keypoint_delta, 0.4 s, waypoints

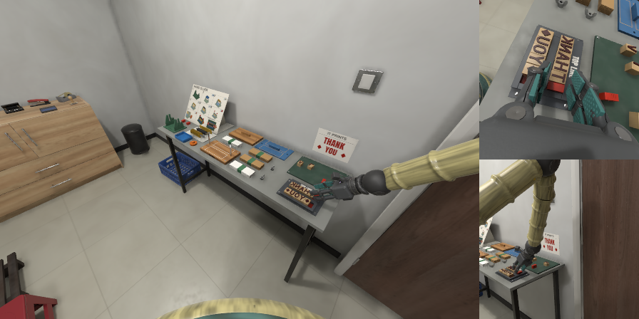R 353 592 521, -52 72 45, 65 0 76, 41. Base. Camera 640, 0 61 79, 100 0 0

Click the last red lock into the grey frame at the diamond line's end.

R527471533493497495495496504 B500500500
